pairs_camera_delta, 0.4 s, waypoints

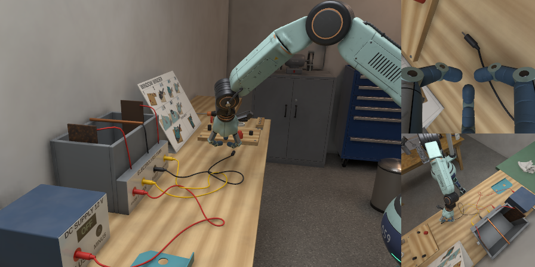R 91 35 1189, 5 62 78, -16 78 -61, 19, tips 0 -18 132, 15 9 132, -15 9 132. Camera 470, 1 -95 -31

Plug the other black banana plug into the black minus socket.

position x=+19 y=+10 z=+30 rotation rx=+0.2 ry=+7.9 rz=+0.6 grip=+1 thumb thumb_x=+0 thumb_y=+0 thumb_z=+0 index index_x=+0 index_y=+0 index_z=+0 middle middle_x=+0 middle_y=+0 middle_z=+0
